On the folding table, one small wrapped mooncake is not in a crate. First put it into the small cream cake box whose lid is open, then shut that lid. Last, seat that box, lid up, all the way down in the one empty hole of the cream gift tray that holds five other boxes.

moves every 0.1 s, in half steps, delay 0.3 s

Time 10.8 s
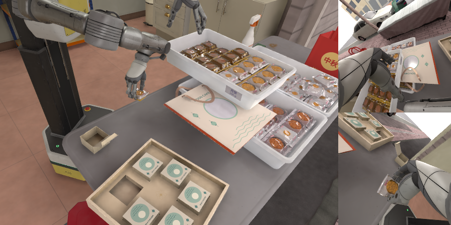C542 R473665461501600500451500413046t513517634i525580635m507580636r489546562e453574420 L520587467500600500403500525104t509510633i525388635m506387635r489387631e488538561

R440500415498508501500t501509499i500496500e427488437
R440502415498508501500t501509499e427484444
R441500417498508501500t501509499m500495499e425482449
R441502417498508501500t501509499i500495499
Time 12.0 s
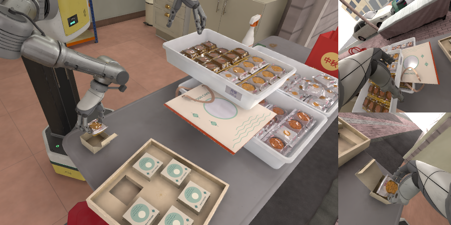C542 R437666408500600501437501422044t513518634i526579635m507579636r489546562e404563385 L520587467500600500403500525104t509510633i525388635m506387635r489387631e488538561

Rt501509499
Rt501509499
Rt501509499
Rt501509499
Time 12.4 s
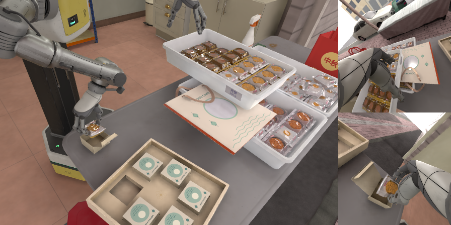C542 R436666406500600500437500422044t513518634i526579635m507579636r489546562e402563384 L520587467500600500403500525104t509510633i525388635m506387635r489387631e488538561

R498498501t501509499
R498504501t501509499
R501512502t501509499
R501522502t501509499m499495499
R501528502499498498500t501509499
R499526503t501509499
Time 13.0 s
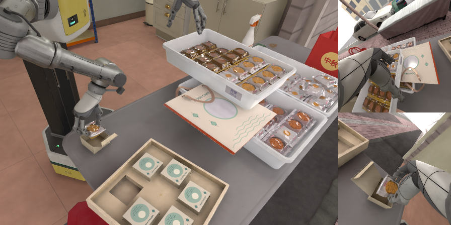C542 R436667405500600500437500422044t513519634i526579635m507579636r489546562e402563384 L520587467500600500403500525104t509510633i525388635m506387635r489387631e488538561

R498520501500500500500t501509499
R499512503t501509499
R498504504t501509499
Rt501509499
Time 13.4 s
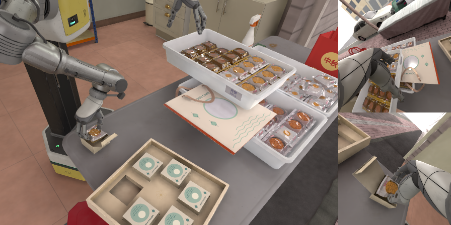C542 R436673405500600500438500422044t513519634i526579635m507578636r489546562e405566385 L520587467500600500403500525104t509510633i525388635m506387635r489387631e488538561

Rt501509499
Rt501509499
Rt501509499
Rt501508499m500497499
